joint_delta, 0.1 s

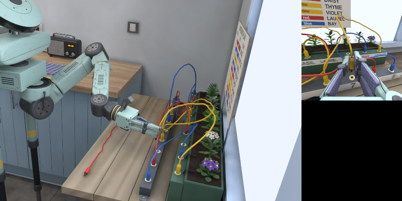R joints -59 121 86 137 -21 -59 71, 771 -141 120, 96 -26 -13, -26 -96 0, 11. Torso joints 572. Base. Camera 849 -1046 628, -11 91 -40, 98 16 10

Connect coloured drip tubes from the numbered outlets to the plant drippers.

R534454520477502489541489
